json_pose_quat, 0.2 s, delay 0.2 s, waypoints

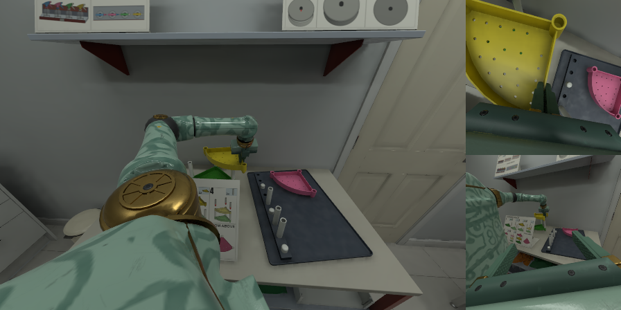R 344 -162 383, 1 100 -7, 99 0 17, 110. L 367 626 227, 9 33 -94, 96 -28 -1, 2. Base. Head 66 32. Camera 75 82 638, 35 77 -53, 91 -41 0
{"right": {"position": [0.344, -0.162, 0.383], "rotation": [0.437, -0.476, -0.555, -0.524], "gripper": 0.110}, "left": {"position": [0.367, 0.626, 0.227], "rotation": [0.108, -0.789, -0.590, -0.137], "gripper": 0.002}, "base": [0.000, 0.000, 0.000], "head": [1.146, 0.558]}

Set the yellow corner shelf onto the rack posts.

{"right": {"position": [0.343, -0.162, 0.383]}, "left": {"position": [0.337, 0.698, 0.220], "rotation": [0.132, -0.687, -0.704, -0.121], "gripper": 0.000}, "base": [0.000, 0.000, -0.001], "head": [1.143, 0.559]}
